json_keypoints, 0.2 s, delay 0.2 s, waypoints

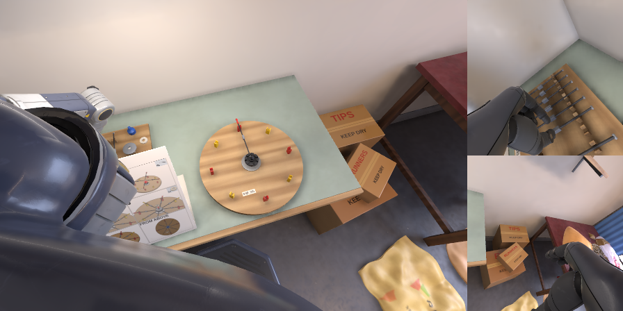R 363 -400 1252, 0 0 -100, 100 0 0, 96, tips 15 -12 123, 21 106 124, 4 106 125, -13 107 122, -28 104 102. L 227 615 840, 0 0 -100, 67 -74 0, 2, tips 15 -34 124, 16 -60 126, 6 -44 74, -10 -40 66, -21 -39 59. Base. Head 25 62. Camera 91 28 1505, 42 20 -88, 42 -91 0
{"right": {"points": [363.2, -400.0, 1372.5, 304.9, -399.8, 1252.6, 420.9, -399.8, 1252.4], "thumb": [14.9, -12.1, 123.1], "index": [21.1, 105.7, 124.2], "middle": [3.9, 106.3, 125.3], "ring": [-12.5, 106.7, 121.6], "little": [-28.1, 104.4, 102.2]}, "left": {"points": [227.1, 614.6, 960.4, 234.7, 606.2, 840.4, 219.8, 622.9, 840.4], "thumb": [15.3, -34.4, 124.0], "index": [16.0, -59.8, 125.8], "middle": [6.4, -43.8, 74.3], "ring": [-9.8, -40.3, 65.9], "little": [-20.9, -38.6, 59.2]}, "base": [0.0, 0.0, 0.000], "head": [0.439, 1.081]}

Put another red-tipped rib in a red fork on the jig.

{"right": {"points": [362.4, -400.7, 1372.7, 304.2, -400.4, 1252.8, 420.2, -400.4, 1252.7], "thumb": [14.9, -12.0, 123.1]}, "left": {"points": [227.7, 612.5, 956.4, 235.6, 604.4, 836.4, 220.6, 621.0, 836.4], "thumb": [15.3, -34.2, 124.1], "index": [15.8, -59.6, 125.0], "middle": [6.1, -43.7, 74.1], "ring": [-10.0, -40.4, 66.4], "little": [-20.6, -38.5, 59.3]}, "head": [0.436, 1.081]}
